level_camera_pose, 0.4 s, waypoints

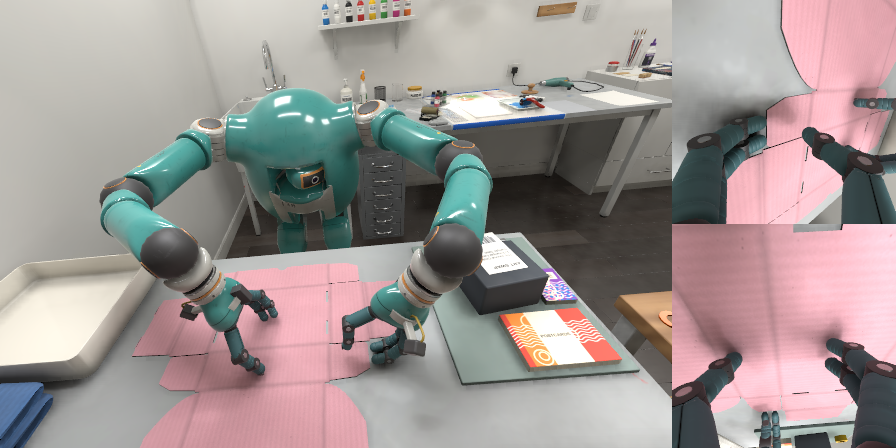R -180 472 341, 34 94 5, -3 -4 100, 92, tips 0 -55 146, 12 54 147, -12 54 146. L 3 465 307, -54 84 -1, -84 -54 -1, 38, tips 0 29 146, 12 -27 146, -12 -27 146. Base. Camera 1293, -5 56 83, 100 9 0
R455618335534594505497496600092t500500500i500500500m500500500 L501616327446584499416446499038t500500500i500500500m500500500 B500500500

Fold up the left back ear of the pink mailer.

R455621336533594505497496600092i500502500 L499617327446584499416446498040i500499500m500499500
